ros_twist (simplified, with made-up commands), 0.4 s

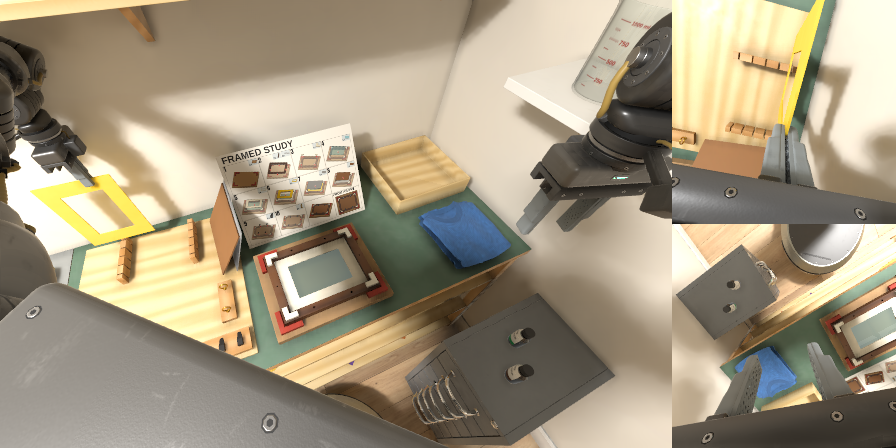R 450 -170 461, 0 0 -100, -42 91 0, 50. L 395 788 284, -1 -1 -100, 76 65 -2, 1. Base. Head 20 52. Camera 121 26 769, 58 21 -79, 34 -94 0

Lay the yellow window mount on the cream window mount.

right_twist: {linear: {x: 0.000, y: 0.000, z: 0.000}, angular: {x: 0.00, y: 0.00, z: 0.00}}
right_gripper: {position: 0.050}
left_twist: {linear: {x: 0.002, y: -0.187, z: 0.028}, angular: {x: -0.25, y: -0.05, z: -0.37}}
left_gripper: {position: 0.000}
cmd_vel: {linear: {x: 0.000, y: 0.000}, angular: {z: 0.000}}
head: {pan: 0.00, tilt: 0.00}
